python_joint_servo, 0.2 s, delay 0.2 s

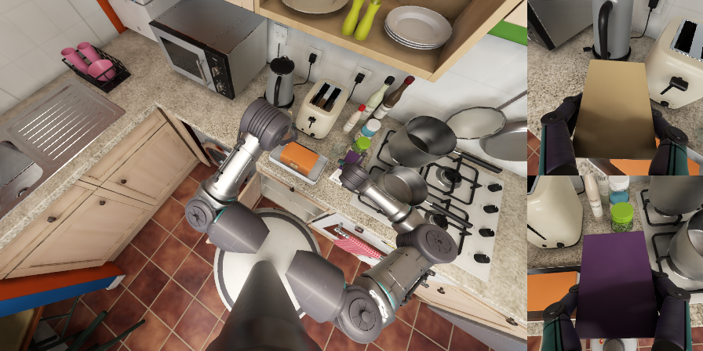R joints 85 33 86 106 43 75 -9, 437 -89 1117, 67 0 -74, 0 -100 0, 55, tips 0 -32 96, 8 34 97, -8 36 99. L joints 128 -7 1 100 58 28 62, 466 214 1119, 67 37 -64, 48 -88 -1, 57, tips 0 33 97, 8 -32 97, -8 -38 99. Torso joints 507. Camera 28 30 1720, 30 20 -93, 55 -84 0
right.servo_j([1.483, 0.573, 1.500, 1.849, 0.742, 1.311, -0.151])
right.gripper.move(0.055)
right.move_thumb(0.000, -0.032, 0.096)
right.move_index(0.008, 0.034, 0.097)
right.move_middle(-0.008, 0.036, 0.099)
left.servo_j([2.227, -0.127, 0.019, 1.742, 1.016, 0.493, 1.075])
left.gripper.move(0.057)
left.move_thumb(0.000, 0.033, 0.097)
left.move_index(0.008, -0.032, 0.097)
left.move_middle(-0.008, -0.038, 0.099)
torso.move(0.507)

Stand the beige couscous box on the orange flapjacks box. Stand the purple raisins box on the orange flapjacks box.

right.servo_j([1.484, 0.576, 1.500, 1.854, 0.742, 1.313, -0.150])
right.gripper.move(0.041)
right.move_thumb(0.000, -0.015, 0.094)
right.move_index(0.008, 0.014, 0.095)
right.move_middle(-0.008, 0.034, 0.099)
left.servo_j([2.265, -0.013, 0.149, 1.869, 0.614, 0.557, 1.144])
left.gripper.move(0.042)
left.move_thumb(0.000, 0.015, 0.095)
left.move_index(0.008, -0.011, 0.094)
left.move_middle(-0.008, -0.036, 0.099)
